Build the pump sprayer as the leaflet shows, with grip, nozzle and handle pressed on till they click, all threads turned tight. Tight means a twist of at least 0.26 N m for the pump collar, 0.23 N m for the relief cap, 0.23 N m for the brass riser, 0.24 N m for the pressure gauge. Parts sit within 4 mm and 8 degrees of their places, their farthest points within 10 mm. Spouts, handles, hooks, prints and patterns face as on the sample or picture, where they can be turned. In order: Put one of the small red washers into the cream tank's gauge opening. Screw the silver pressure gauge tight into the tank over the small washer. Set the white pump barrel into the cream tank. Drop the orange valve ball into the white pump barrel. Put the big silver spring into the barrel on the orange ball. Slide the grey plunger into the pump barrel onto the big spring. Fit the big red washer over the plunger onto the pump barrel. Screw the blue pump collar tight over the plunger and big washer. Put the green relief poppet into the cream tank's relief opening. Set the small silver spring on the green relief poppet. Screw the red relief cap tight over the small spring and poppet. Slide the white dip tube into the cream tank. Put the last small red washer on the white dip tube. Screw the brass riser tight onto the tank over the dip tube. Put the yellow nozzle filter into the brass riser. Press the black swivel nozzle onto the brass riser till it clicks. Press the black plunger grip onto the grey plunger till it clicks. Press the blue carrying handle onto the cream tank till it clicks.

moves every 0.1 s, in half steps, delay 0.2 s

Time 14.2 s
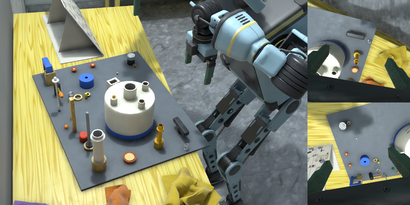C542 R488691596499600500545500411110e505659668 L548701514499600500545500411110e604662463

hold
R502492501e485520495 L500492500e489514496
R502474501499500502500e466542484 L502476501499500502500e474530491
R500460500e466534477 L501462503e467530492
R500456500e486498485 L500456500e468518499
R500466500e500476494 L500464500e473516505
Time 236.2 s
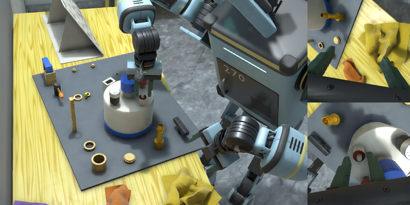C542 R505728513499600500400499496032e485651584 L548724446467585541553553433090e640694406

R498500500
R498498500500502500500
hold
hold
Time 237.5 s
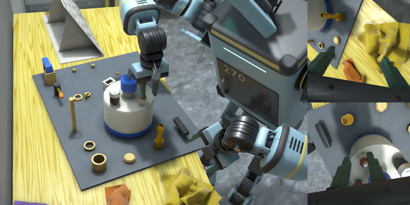C542 R510725506499600500412499452032e484652577 L548724446467585541553553433090e640694406

R532542461500422500500
R530544465500428500500e504522444
R523542476500448500500
R512534485498470500500
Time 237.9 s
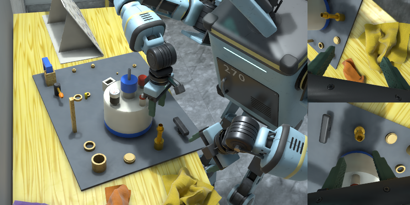C542 R518733497499600500456500410052e483658564 L548724446467585541553553433090e640693406

R505520494
hold
R500500500500500500500
R500500500
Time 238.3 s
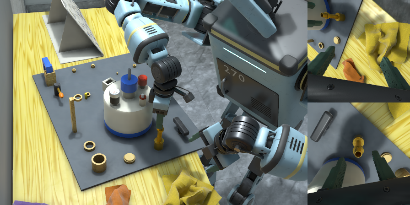C542 R521740494499600500481499402052e483662557 L548724446467585541553553433090e640694406

R500504500
R500516502
R502532502
R502544500
R500550500
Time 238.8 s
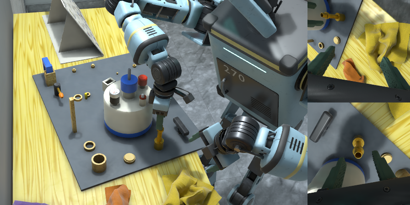C542 R521742494499600500481499402052e483663557 L548724446467585541553553433090e640694406

R500554502500500498500e499522486
R500556502e500526484
R500552500500500500500
R500552500
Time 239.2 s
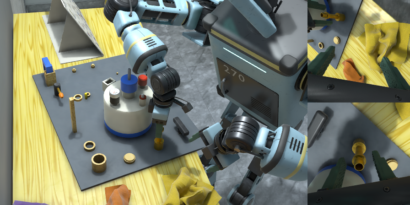C542 R521753494500600500481500402052e482668554 L548724446467585541553553433090e640694406

R498538500
R500526500
R500512500
hold
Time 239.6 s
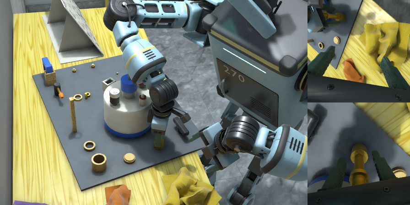C542 R521764494500600500481500402052e482674551 L548724446467585541553553433090e640694406

hold
R500500500500500500460
R500500500500500500460
R500500500500500500460
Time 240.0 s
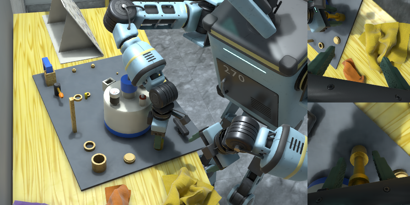C542 R521765494500600500481500402052e482675551 L548724446467585541553553433090e640694406

R500500500500500500466
hold
hold
R500478500
R500450500500498500500
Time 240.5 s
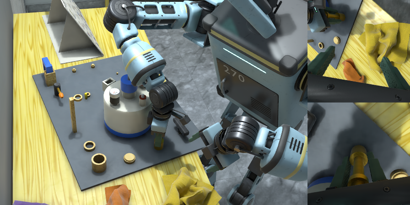C542 R521765494500600500481500402033e482675551 L548724446467585541553553433090e640694406

R500420500500496500500e504450521
R498400502500490500500
R495392506500482500500
R493394509502472500500
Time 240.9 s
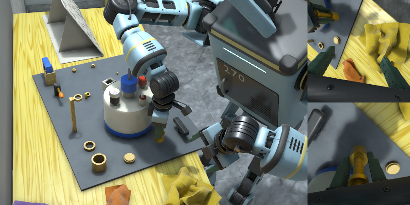C542 R521752494500600499484499401033e482669554 L548724446467585541553553433090e640694406

R486394515502456500500e506456541
R480398520500438500500e503466549
R477416526500422498500e497484550
R473440529502414500500e493498546
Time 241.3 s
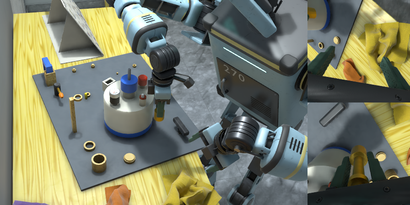C542 R519729497499600500511500401033e483659562 L548724446467585541553553433090e640694406

R473466529502410500500e490510543
R473482529500408500500e490518539
R473488531500408500500e490520539
R473492531502408500500e490520539
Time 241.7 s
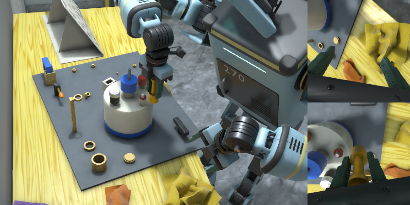C542 R513717503499600500569501428033e482658573 L548724446467585541553553433090e640694406

R473496529502410500500e493520533
R475502528502416500500e493522533
R482512522500436500500e493524527
R488520515500458500500e496516518
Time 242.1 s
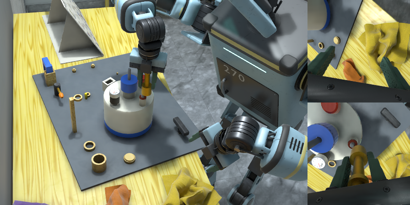C542 R507715510499600500599501488033e480662581 L548724446467585541553553433090e640694406

R495514506500480500500e497510508
Re500500502
hold
R500500500
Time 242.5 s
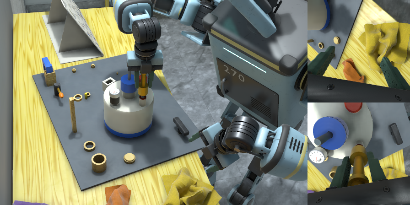C542 R505718513499600500599501515033e479666586 L548724446467585541553553433090e640694406

hold
R500504500
R500508500
R500510502
R500510502
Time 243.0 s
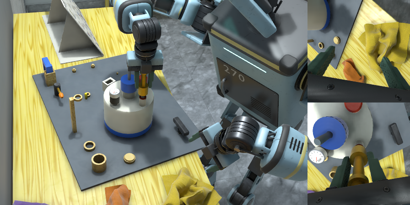C542 R505719513499600500599501515033e479666586 L548724446467585541553553433090e640694406

R500510500
R500510500
R500510500
R500510500
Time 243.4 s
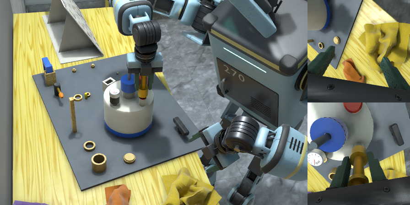C542 R505721513499600500599501515033e478667586 L548724446467585541553553433090e640694406

R500510500
R500510500
R500510500
R500510500
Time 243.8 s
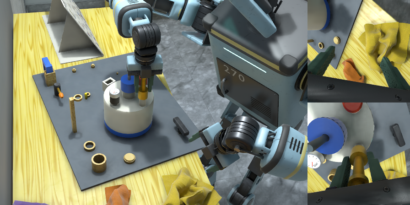C542 R505723513499600500599501515033e478668586 L548724446467585541553553433090e640694406

R500510500
R502510500
R502510500
R500510500
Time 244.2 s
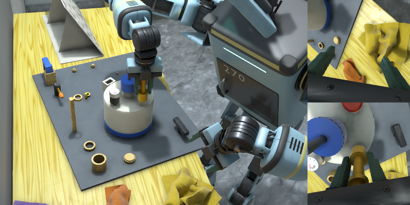C542 R505726513499600500599501515033e478669585 L548724446467585541553553433090e640694406

hold
R500500500
hold
hold
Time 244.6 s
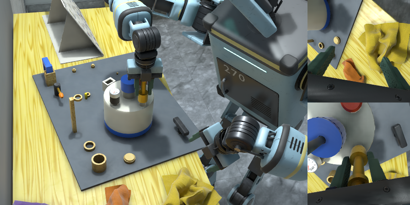C542 R505726513499600500599501515033e478670585 L548724446467585541553553433090e640694406

hold
hold
hold
R500502500498544500500 L484504516502500502500
R500502500498590500500 L467508533506500505500
